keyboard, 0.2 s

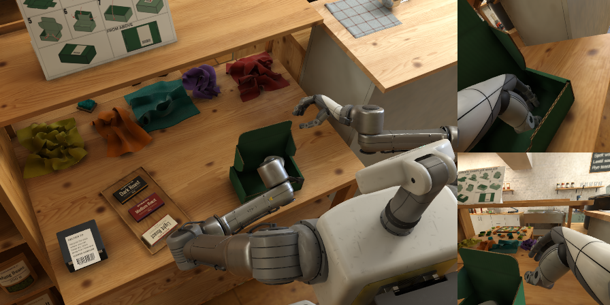R 292 1197 1017, -67 74 -2, -31 -26 92, 30, tips 15 27 134, 25 73 135, 7 74 135, -12 75 131. L 237 1413 915, 9 100 -2, -9 -1 -100, 20, tips 15 -32 135, 25 -69 136, 7 -68 135, -11 -69 131. Base. Camera 1433, 4 81 59, 100 -5 0

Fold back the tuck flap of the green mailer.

R> a5 r2 s1 L> x2 middle 0 1 0
